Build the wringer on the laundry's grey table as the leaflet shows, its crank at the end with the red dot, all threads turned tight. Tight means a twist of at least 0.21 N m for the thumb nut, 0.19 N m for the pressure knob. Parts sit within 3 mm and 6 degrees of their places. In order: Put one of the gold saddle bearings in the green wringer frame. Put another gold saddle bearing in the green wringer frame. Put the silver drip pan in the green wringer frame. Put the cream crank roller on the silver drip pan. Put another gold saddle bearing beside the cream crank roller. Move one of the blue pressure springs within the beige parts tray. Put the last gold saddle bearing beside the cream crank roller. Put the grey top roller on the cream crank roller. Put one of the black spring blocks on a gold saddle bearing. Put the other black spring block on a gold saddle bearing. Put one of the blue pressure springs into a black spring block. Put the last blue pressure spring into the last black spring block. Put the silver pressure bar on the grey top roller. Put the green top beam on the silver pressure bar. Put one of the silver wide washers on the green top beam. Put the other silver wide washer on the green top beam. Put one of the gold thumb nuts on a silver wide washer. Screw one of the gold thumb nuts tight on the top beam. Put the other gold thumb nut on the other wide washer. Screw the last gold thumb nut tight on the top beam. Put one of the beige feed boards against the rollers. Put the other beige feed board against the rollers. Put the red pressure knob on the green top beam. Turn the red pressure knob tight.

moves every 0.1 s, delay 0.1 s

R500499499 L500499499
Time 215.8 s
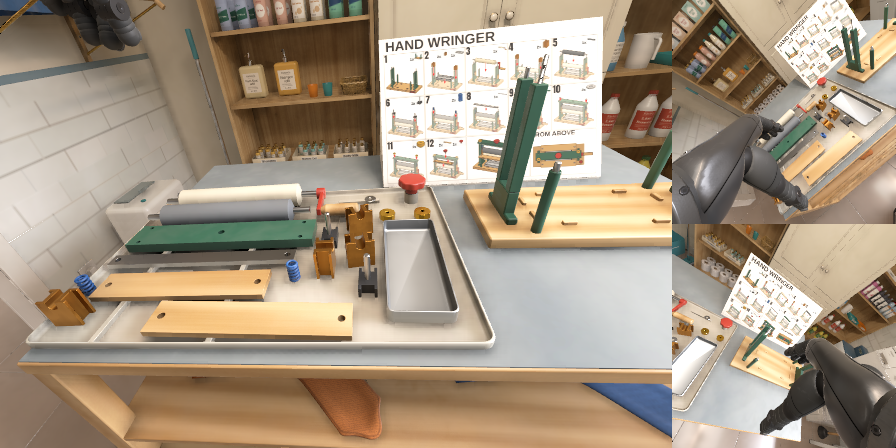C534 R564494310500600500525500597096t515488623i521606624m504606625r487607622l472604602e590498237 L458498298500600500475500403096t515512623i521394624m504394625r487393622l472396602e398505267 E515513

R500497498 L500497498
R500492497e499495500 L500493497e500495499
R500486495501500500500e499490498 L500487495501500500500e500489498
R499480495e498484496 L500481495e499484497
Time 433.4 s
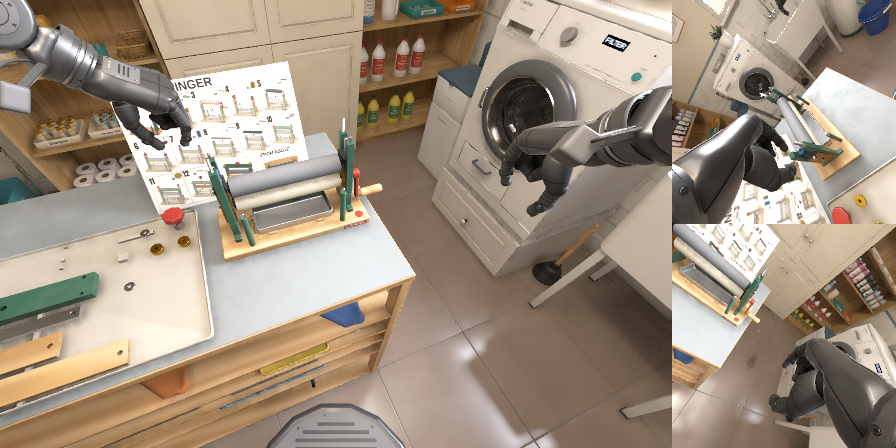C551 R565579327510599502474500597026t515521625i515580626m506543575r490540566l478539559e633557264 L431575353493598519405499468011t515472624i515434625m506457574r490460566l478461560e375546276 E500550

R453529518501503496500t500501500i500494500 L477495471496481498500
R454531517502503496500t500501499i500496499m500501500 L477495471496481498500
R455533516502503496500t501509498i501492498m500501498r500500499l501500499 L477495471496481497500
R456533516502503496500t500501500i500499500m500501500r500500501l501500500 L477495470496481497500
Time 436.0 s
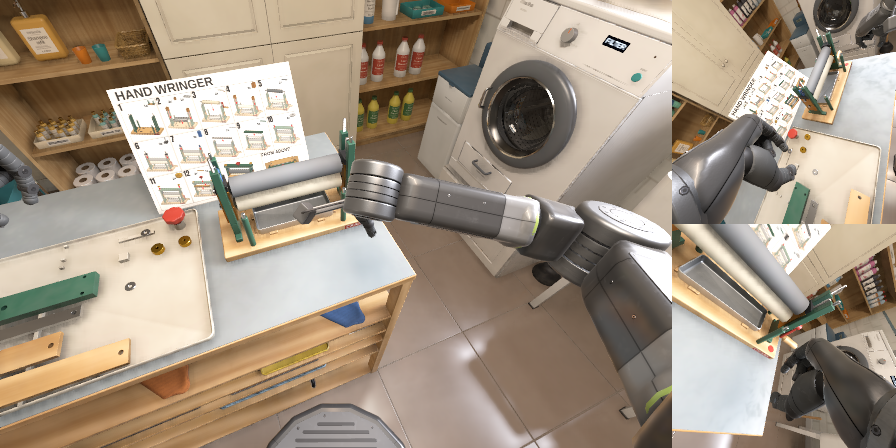C551 R517618346524597503486500599019t515523624i515571626m506544574r490540566l479539560e587580305 L400570313500600500466500406011t515472624i515434625m506457574r490460566l478461560e364553225 E500550

B497516518
B494529531
L495500498 B491539543
B488548551
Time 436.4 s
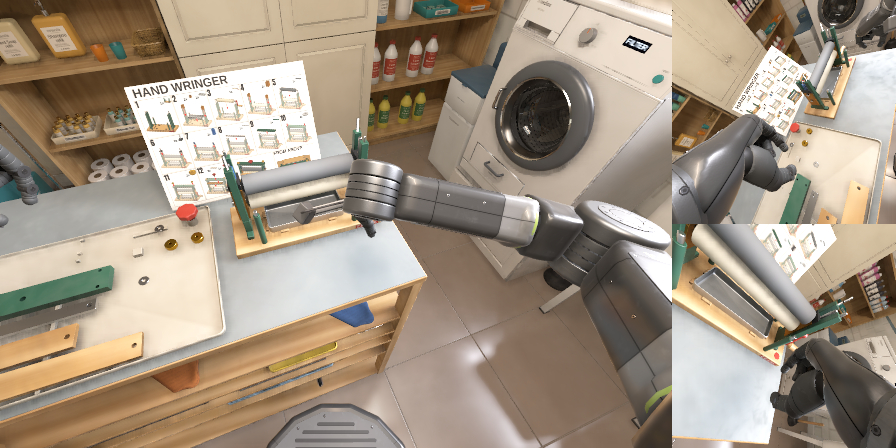C551 R516618346523597503486500599019t515523624i515571626m506544574r490540566l479539560e584580305 L399569312499600499466499406011t515472624i515434625m506457574r490460566l478461560e361552224 E500550

B487553558
B486556561
B486555561
B487552557
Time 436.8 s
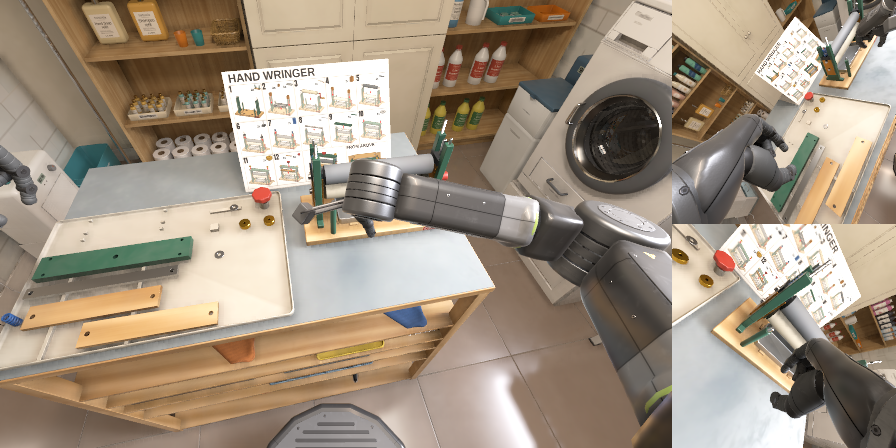C551 R517618346524597503486500599019t515523624i515571626m506544574r490540566l479539560e587580305 L400570312500600500466500406011t515472624i515434625m506457574r490460566l478461560e364553225 E500550

B489547552
B491538543
B493527531
B496517518
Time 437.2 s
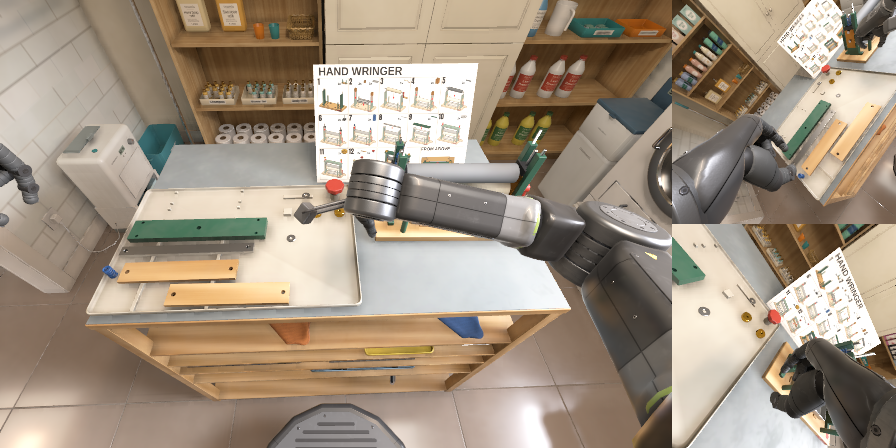C551 R518618347525597503486500599019t515523624i515571626m506544574r490540566l479539560e589580305 L401570313501600500466500406011t515472624i515434625m506457574r490460566l478461560e366552226 E500550

B499508509
B502510511
B504520523
B506533536
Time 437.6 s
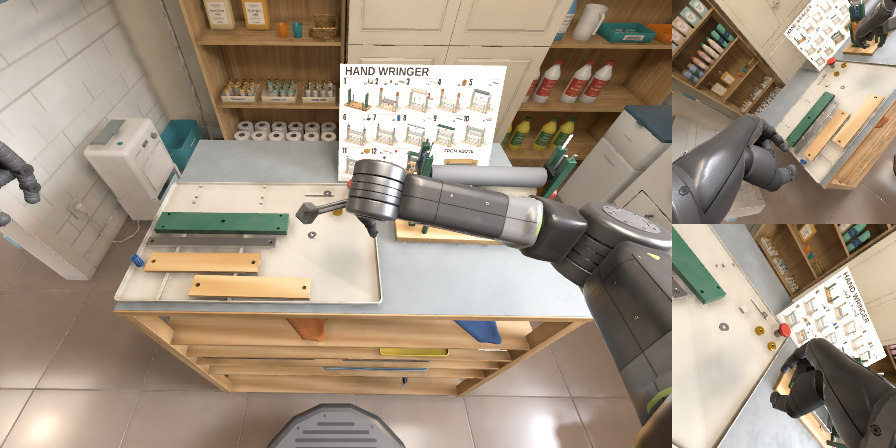C551 R517618347524597503486500599019t515523624i515571626m506544574r490540566l479539560e583580307 L400568313499600500466500406011t515472624i515434625m506457574r490460566l478461560e361552225 E500550

B507543548
B507551556
B507555562
B507555562
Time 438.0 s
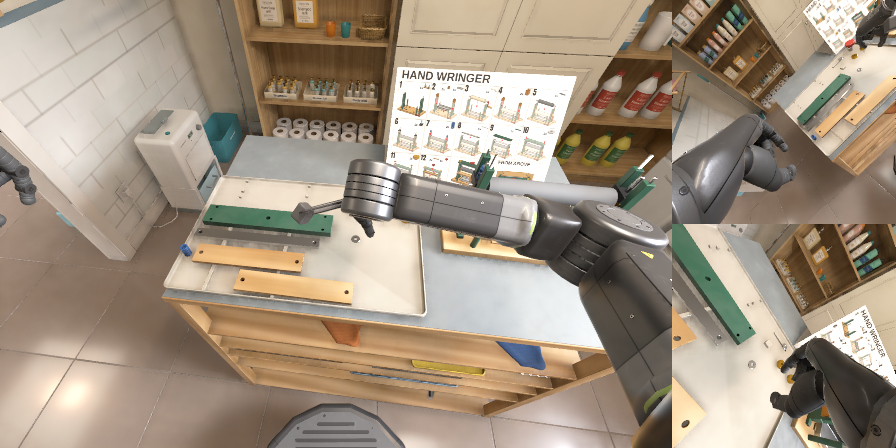C551 R516618346524597503486500599019t515523624i515571626m506544574r490540566l479539560e585580305 L399569313500600500467500406011t515472624i515434625m506457574r490460566l478461560e363553224 E500550

B507553560
B507549555
B506542547
B505531535
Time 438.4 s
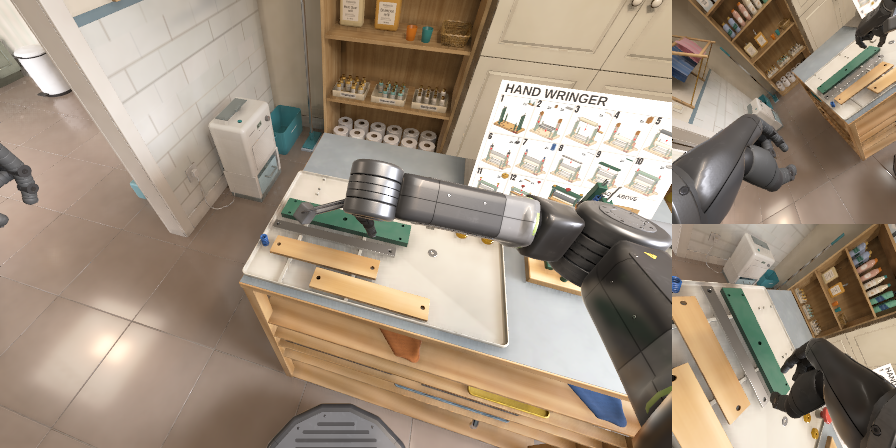C551 R518618346524597503486500599019t515523624i515571626m506544574r490540566l479539560e587580305 L400569313500600500466500406011t515472624i515434625m506457574r490460566l478461560e364552225 E500550

B503521523
hold
hold
hold
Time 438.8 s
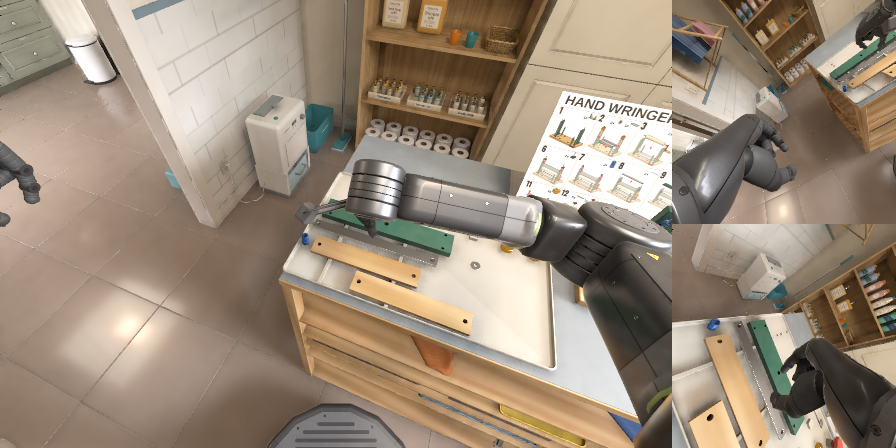C551 R519618346525597503486500599019t515523624i515571626m506544574r490540566l479539560e590580305 L401570313501600500466500406011t515472624i515434625m506457574r490460566l478461560e366552225 E500550

hold
hold
hold
hold
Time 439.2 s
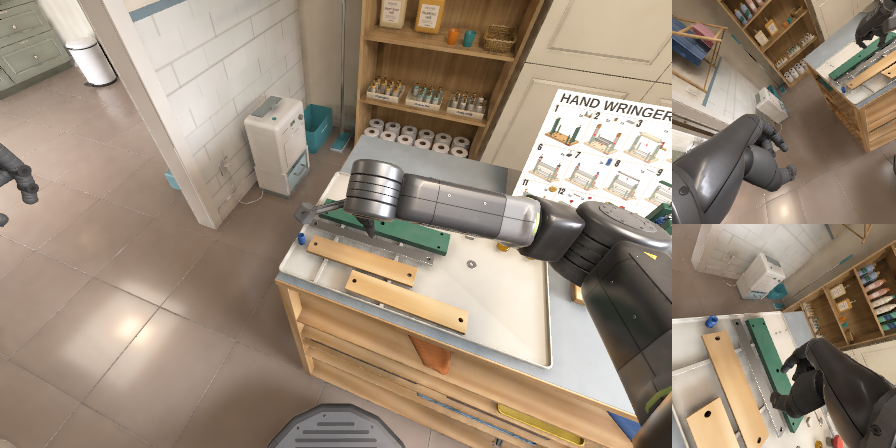C551 R517618346524597503486500599019t515523624i515571626m506544574r490540566l479539560e586580305 L400569313500600500466500406011t515472624i515434625m506457574r490460566l478461560e363553225 E500550

hold
hold
hold
L501499500
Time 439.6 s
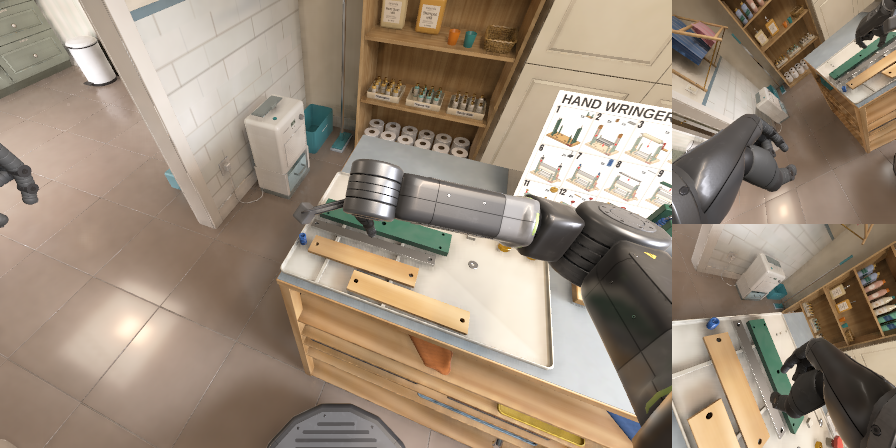C551 R517618347524597503486500599019t515523624i515571626m506544574r490540566l479539560e587580305 L400569313500600500466500406011t515472624i515434625m506457574r490460566l478461560e364553225 E500550

R497500501
R487504504
R475508507
R463511510
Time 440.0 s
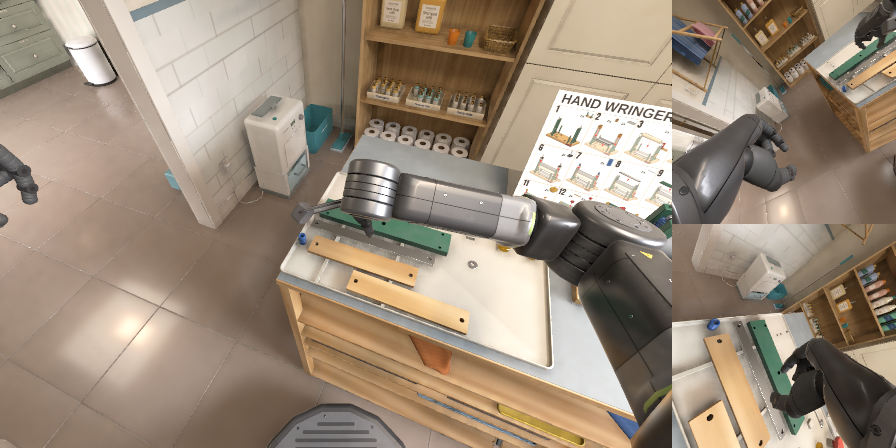C551 R515618347524597503486500599019t515523624i515571626m506544574r490540566l479539560e585581306 L400569313500600500466500406011t515472624i515434625m506457574r490460566l478461560e364553225 E500550

R456513512
R453514513
R453514513e452502506
R454514512e452500504
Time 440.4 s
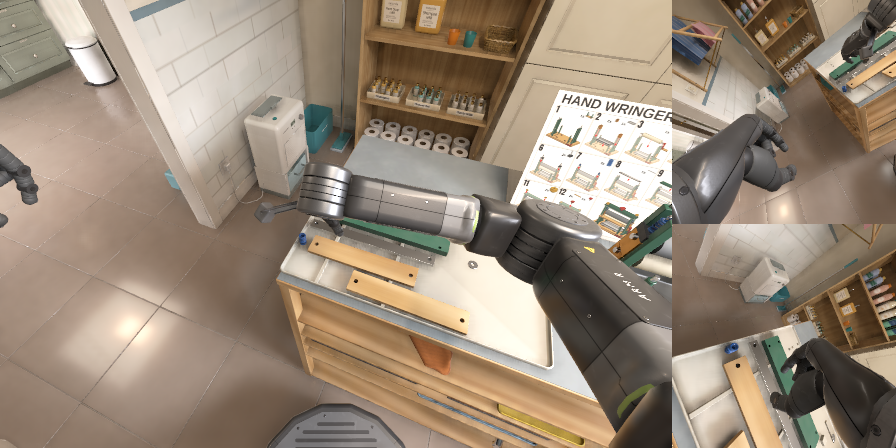C551 R499624352525597503486501599019t515523624i515571626m506544574r490540566l479539560e569583309 L400569313500600500466500406011t515472624i515434625m506457574r490460566l478461560e364553225 E500550

R458514511e455500501
R470519508
R483522505
R495516502
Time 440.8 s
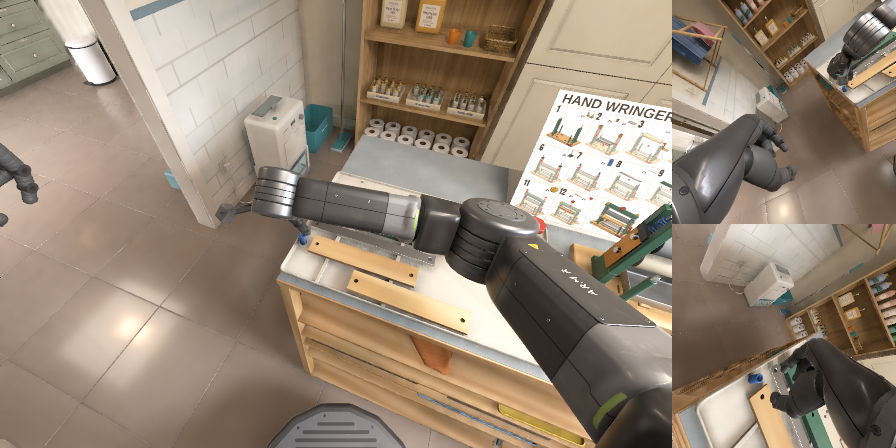C551 R483630356525597503486501599019t515523624i515571626m506544574r490540566l479539560e552584310 L400569313500600500466500406011t515472624i515434625m506457574r490460566l478461560e364552225 E500550

hold
hold
R501499499
hold
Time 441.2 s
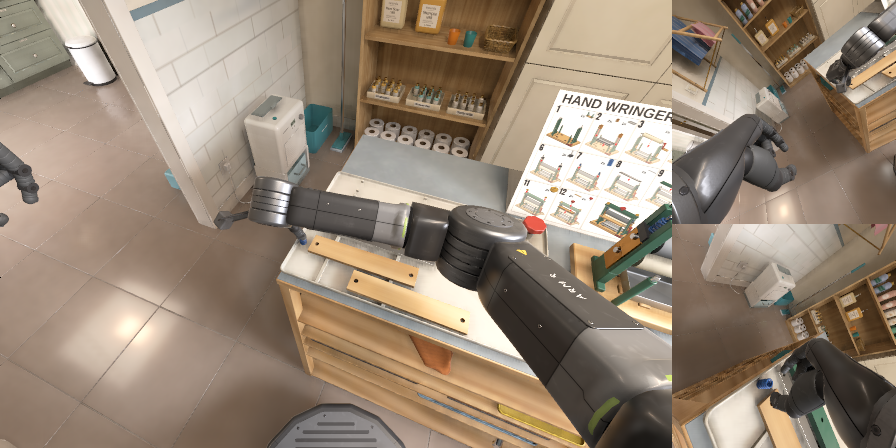C551 R481634357524597503486500599019t515523624i515571626m506544574r490540566l479539560e550585309 L400569313500600500466500406011t515472624i515434625m506457574r490460566l478461560e364552225 E500550

hold
R500507499
R500515499e498500499
R501519499e497497501
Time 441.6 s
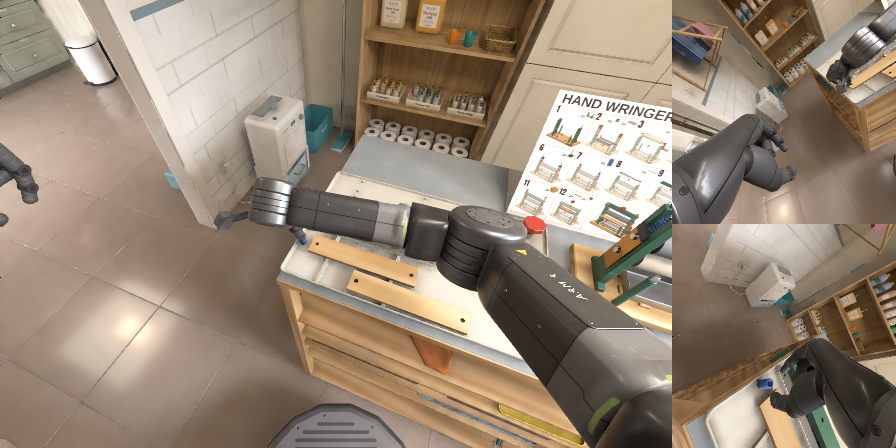C551 R481636356524597503486500599019t515523624i515571626m506544574r490540566l479539560e550586308 L400569313500600500466500406011t515472624i515434625m506457574r490460566l478461560e364552225 E500550

R501515500e498497501
R501510500
hold
hold
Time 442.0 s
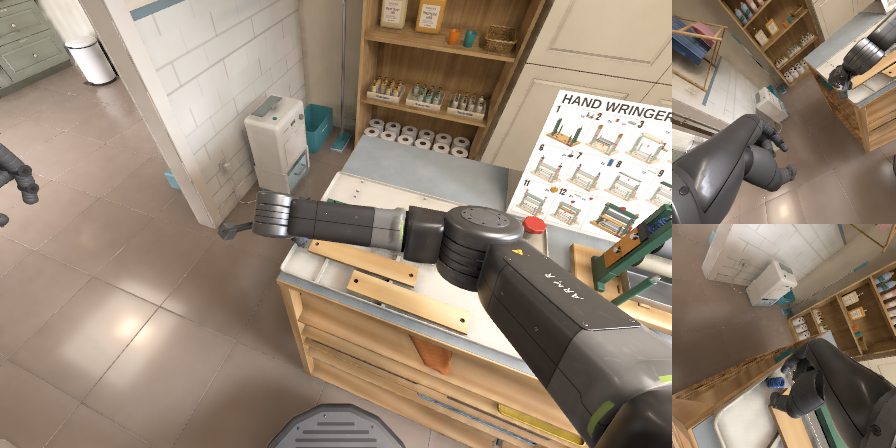C551 R481642356524597503486500599019t515523624i515571626m506544574r490540566l479539560e550586308 L400569313500600500466500406011t515472624i515434625m506457574r490460566l478461560e364552225 E500550

hold
Rt500505500i500494500
R502498500
Rt500505500i500494500
Rt500504500i500494500
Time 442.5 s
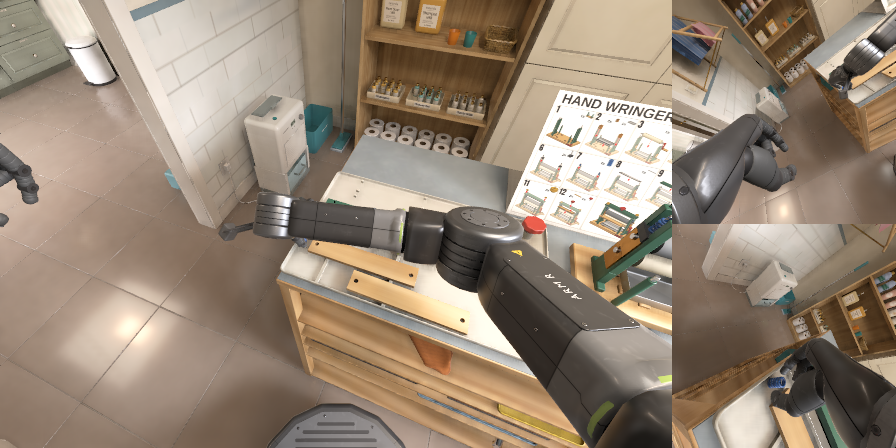C551 R481641356524597503486500599014t515526624i515567626m506544574r490540566l479539560e550586308 L400569313500600500466500406011t515472624i515434625m506457574r490460566l478461560e364552225 E500550

Rt500504500i500494500
Rt500504500i500494500
Rt500504500i501493500
Rt500502500i501497500
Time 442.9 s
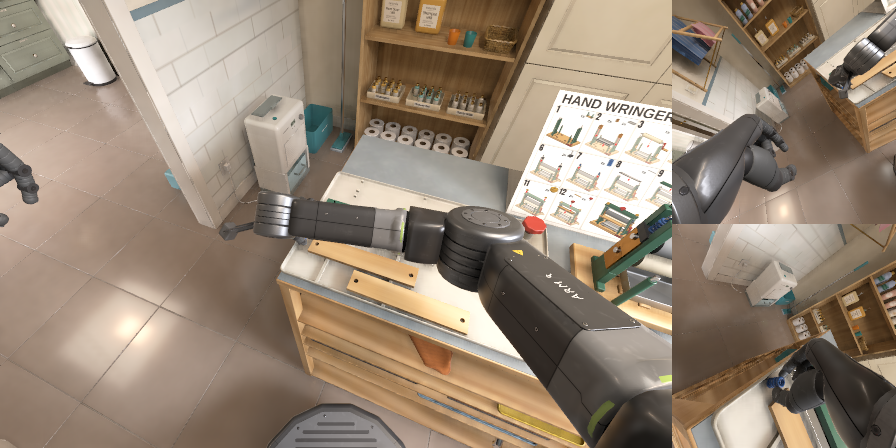C551 R481641356524597503486500599006t515531624i515560626m506544574r490540566l479539560e550586309 L400569313500600500466500406011t515472624i515434625m506457574r490460566l478461560e364552225 E500550

Rt500504499i501494498r500500499l500500499
R502491499500501501500t501509497i501491496m500500497r500500497l500500497
R505474499l501500497
R517462501501504500500t501511497i501491497m500500497r500500497
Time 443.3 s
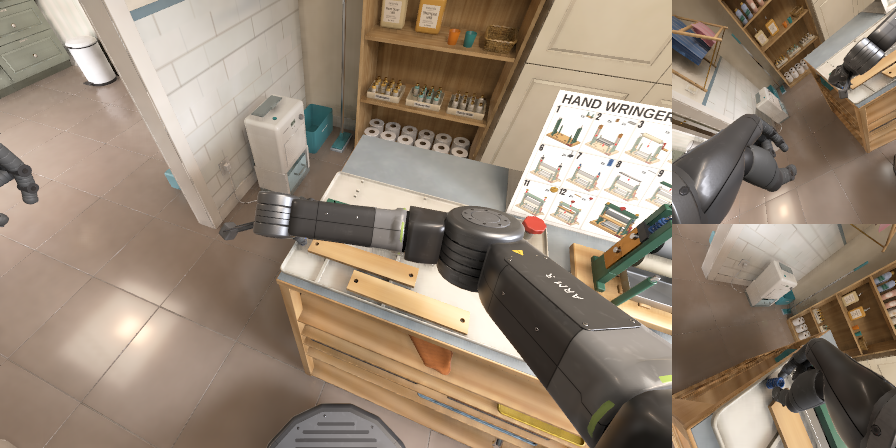C551 R481641356524597503486500599005t515531625i516558626m506544574r490540565l479539559e550585309 L400569313500600500466500406011t515472624i515434625m506457574r490460566l478461560e364552225 E500550

R534462502500508500500m500500497r500500497l501501498
R549466503500511500500t501509498m500500497l501500498e534485506
R556468503499513500500i502490497m500500497r500500497l500500498e539485504
R556469504500513500500m500500497r500500497l500500498e537486501
